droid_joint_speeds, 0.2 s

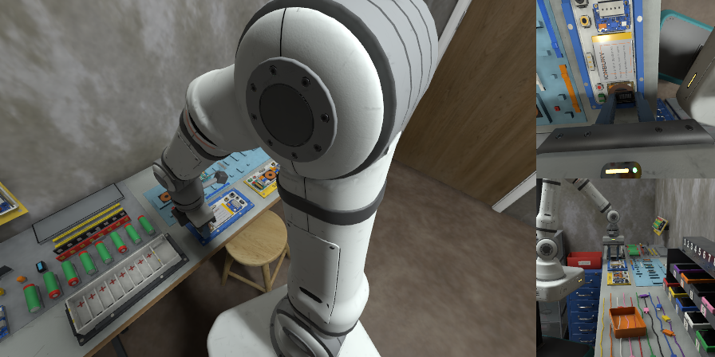R joints -29 3 134 0 42 96, 357 164 22, 0 0 -100, -92 -38 0, 31. Torso joints 349. Camera -3 120 557, 63 -26 -73, -38 -92 0

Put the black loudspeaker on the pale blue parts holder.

[0.00, 0.00, 0.00, 0.00, 0.00, 0.00, 0.79, 0.000]
